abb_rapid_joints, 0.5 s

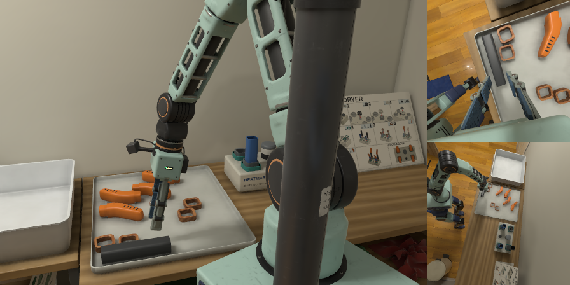R joints 15 25 23 127 3 24 -68, 422 85 108, 7 19 -98, 94 -33 0, 43. Torso joints 419. Base. Camera -317 415 608, 77 -52 -35, -56 -83 1
MoveAbsJ [15.4,24.9,22.8,127.5,3.2,24.5,-68.4], vmax, fine, tool0;
g_MoveTo 43.1;
Set_torso [418.8];
Set_base [0.0,0.0,0.0];

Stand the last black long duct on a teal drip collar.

MoveAbsJ [13.0,29.7,21.9,127.4,1.7,20.0,-67.9], vmax, fine, tool0;
Set_base [-0.1,0.2,0.0];
